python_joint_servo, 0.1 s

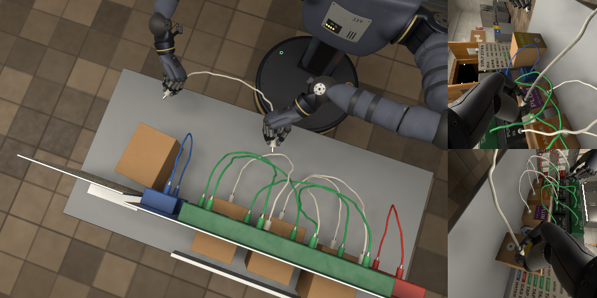R joints -34 83 22 106 121 -33 -109, 509 -414 145, 70 -10 -70, 13 99 0, 4, tips 15 33 124, 16 60 125, 7 45 63, -10 42 56, -22 42 51. L joints 116 20 -111 121 45 -60 37, 519 -18 262, 66 26 -70, -36 93 1, 4, tips 16 -33 124, 16 -59 125, 7 -45 63, -10 -43 56, -22 -41 51. Torso joints 608. Base. Camera 759 -31 1345, -13 -10 -99, -49 87 -2
right.servo_j([-0.591, 1.453, 0.375, 1.855, 2.105, -0.577, -1.898])
right.gripper.move(0.004)
right.move_thumb(0.015, 0.033, 0.124)
right.move_index(0.016, 0.060, 0.125)
right.move_middle(0.007, 0.045, 0.063)
right.move_ring(-0.010, 0.042, 0.056)
right.move_little(-0.022, 0.042, 0.051)
left.servo_j([2.026, 0.355, -1.944, 2.109, 0.777, -1.044, 0.653])
left.gripper.move(0.004)
left.move_thumb(0.016, -0.033, 0.124)
left.move_index(0.016, -0.059, 0.125)
left.move_middle(0.007, -0.045, 0.063)
left.move_ring(-0.010, -0.043, 0.056)
left.move_little(-0.022, -0.041, 0.051)
torso.move(0.608)
base.move(0.000, 0.000, 0.000)

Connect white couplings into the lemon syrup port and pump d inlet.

right.servo_j([-0.611, 1.620, 0.241, 1.812, 2.505, -0.496, -2.249])
right.gripper.move(0.000)
right.move_thumb(0.018, 0.059, 0.113)
right.move_index(0.021, 0.033, 0.113)
right.move_middle(0.007, 0.044, 0.063)
right.move_ring(-0.011, 0.042, 0.056)
right.move_little(-0.022, 0.042, 0.050)
left.servo_j([2.060, 0.388, -1.943, 2.064, 0.843, -0.904, 0.526])
left.gripper.move(0.000)
left.move_thumb(0.020, -0.061, 0.113)
left.move_index(0.021, -0.033, 0.112)
left.move_ring(-0.010, -0.043, 0.055)
left.move_little(-0.021, -0.041, 0.051)
